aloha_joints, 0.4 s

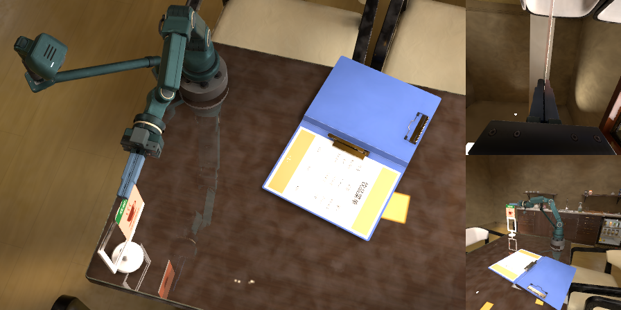R joints 35 20 78 57 -11 -55, 390 -348 366, 71 -70 -3, 70 71 2, 0. Camera 1002 -355 1619, -41 17 -89, 48 88 -5
[0.616, 0.354, 1.354, 0.991, -0.190, -0.959, 0.00]

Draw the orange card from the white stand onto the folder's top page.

[0.574, 0.253, 1.481, 1.065, -0.025, -0.995, 0.03]
